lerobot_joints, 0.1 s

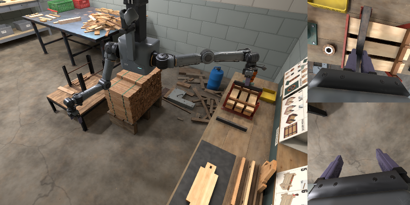R joints 20 4 12 76 1 -96 -13, 537 -358 604, 0 0 -100, 0 100 0, 94. L joints 80 114 20 7 -80 -96 -130, -146 893 1004, 2 20 -98, 100 -10 0, 18. Torso joints 271. Base. Camera 1152 719 1746, -67 -33 -66, -45 89 2
{"right_j1.pos": 19.7, "right_j2.pos": 4.3, "right_j3.pos": 11.7, "right_j4.pos": 75.7, "right_j5.pos": 0.5, "right_j6.pos": -95.8, "right_j7.pos": -13.0, "right_grip.pos": 100, "left_j1.pos": 80.3, "left_j2.pos": 113.8, "left_j3.pos": 20.3, "left_j4.pos": 7.2, "left_j5.pos": -79.8, "left_j6.pos": -95.8, "left_j7.pos": -130.0, "left_grip.pos": 19, "t1.pos": 271.1, "forward.pos": 0.0, "left.pos": 0.0, "turn_left.pos": 0.0}

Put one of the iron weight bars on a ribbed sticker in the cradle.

{"right_j1.pos": 19.6, "right_j2.pos": 4.3, "right_j3.pos": 11.7, "right_j4.pos": 75.8, "right_j5.pos": 0.6, "right_j6.pos": -95.9, "right_j7.pos": -13.0, "right_grip.pos": 100, "left_j1.pos": 85.1, "left_j2.pos": 113.5, "left_j3.pos": 16.2, "left_j4.pos": 9.1, "left_j5.pos": -81.4, "left_j6.pos": -95.9, "left_j7.pos": -128.7, "left_grip.pos": 0, "t1.pos": 271.1, "forward.pos": 0.0, "left.pos": 0.0, "turn_left.pos": 0.0}
